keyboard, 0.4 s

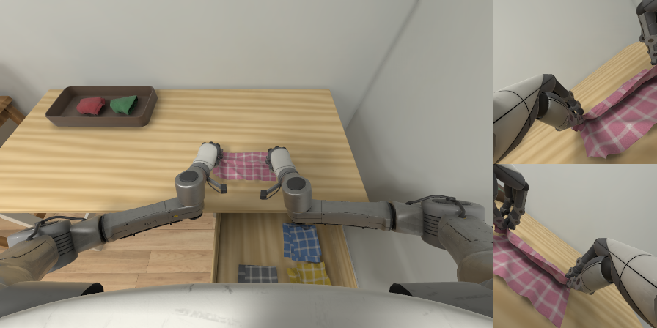R 89 640 439, -9 87 48, -13 -49 86, 0, tips 17 42 135, 26 52 135, 6 52 136, -11 51 131. L -106 639 459, 8 87 48, -14 49 -86, 0, tips 17 -41 135, 26 -55 135, 7 -54 137, -11 -51 131. Base. Head 0 56. Camera 1521, 0 83 56, 100 0 0

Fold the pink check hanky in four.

R> d1 f13 s15 i3 L> f10 s14 i3 l1
